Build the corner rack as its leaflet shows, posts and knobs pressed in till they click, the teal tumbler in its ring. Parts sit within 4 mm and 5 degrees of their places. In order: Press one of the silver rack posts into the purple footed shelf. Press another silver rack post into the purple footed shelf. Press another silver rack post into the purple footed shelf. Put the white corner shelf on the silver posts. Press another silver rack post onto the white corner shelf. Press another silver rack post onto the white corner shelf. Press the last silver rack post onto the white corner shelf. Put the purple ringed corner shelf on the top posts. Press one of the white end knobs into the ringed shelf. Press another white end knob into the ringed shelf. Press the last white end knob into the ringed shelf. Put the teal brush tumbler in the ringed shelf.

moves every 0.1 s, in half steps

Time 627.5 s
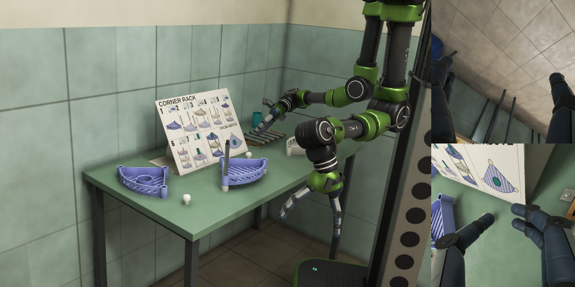C520 R556639686435573480519542589022t500479645i512519647m488519647e649579649 L570637486473594481596525488126t500575645i512426647m488426647e636578552

R547494649502524448500
R545494648504526448500
R545494650504526448500
R545496648507526446500
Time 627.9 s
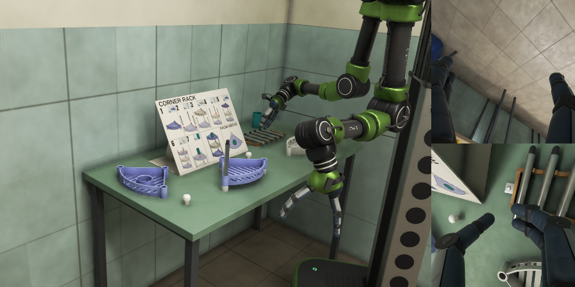C520 R564639709455589488541533585022t500479645i512519647m488519647e642579658 L570637486473594481596525488126t500575645i512426647m488426647e636578552

R545496648507526446500
R548500645509526447500
R548502643509524447500
R547512632510522451500
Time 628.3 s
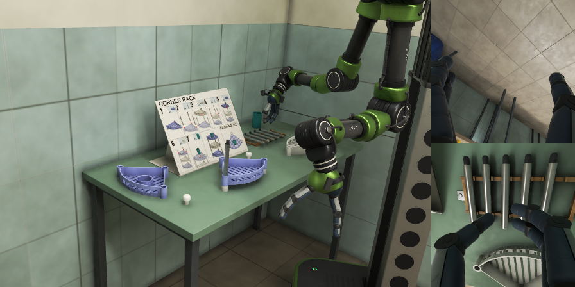C520 R572640732481598495560515579022t500479645i512519647m488519647e635576672 L570637486473594481596525488126t500575645i512426647m488426647e636578552

R542520616510518457500
R535534583509514467500
R525540554506508478500
R516534527
